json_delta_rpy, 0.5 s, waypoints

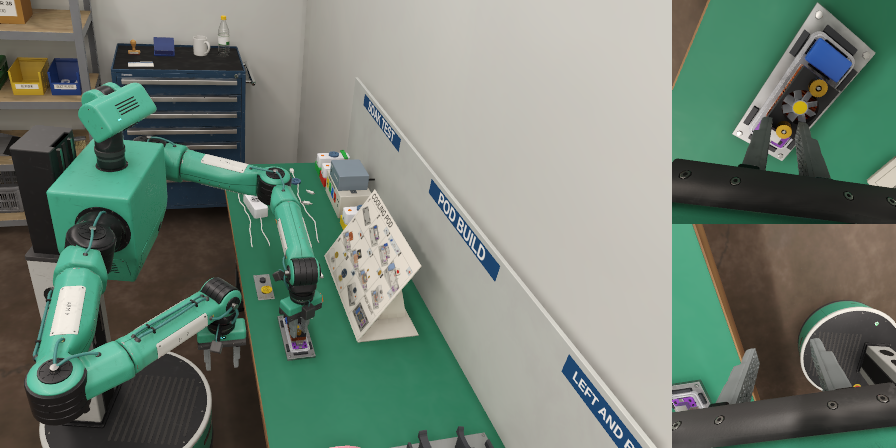R 402 -362 112, 1 0 -100, -97 -24 -1, 55. L 581 -165 52, 0 0 -100, 78 63 0, 26. Base. Camera 587 -1340 1167, 5 84 -54, 100 1 10

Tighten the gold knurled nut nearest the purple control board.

{"right": {"position": {"x": 0.1, "y": 0.0, "z": -0.1}}, "left": {"position": {"x": -0.3, "y": -0.3, "z": 5.8}, "rotation": {"roll": 0.1, "pitch": -0.3, "yaw": 27.5}}, "base": {"forward": 0.0, "left": 0.1, "turn_left": 0.0}}
